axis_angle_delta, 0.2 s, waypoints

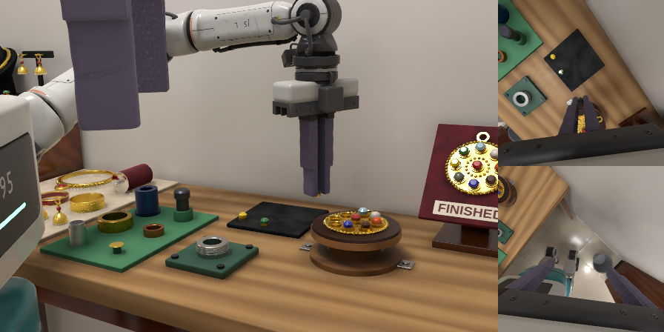R 309 -207 303, 0 0 -100, 0 -100 0, 128. L 498 323 85, 0 0 -100, 88 47 0, 12. Base. Camera 357 -511 331, 4 97 -24, 100 -5 -3

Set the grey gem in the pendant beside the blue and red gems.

right position: 0.0 0.0 0.0
left position: 0.5 -4.3 1.0; rotation: 0.00 0.00 -1.00 5.1; gripper: 0.0
base: 0.0 0.0 0.0
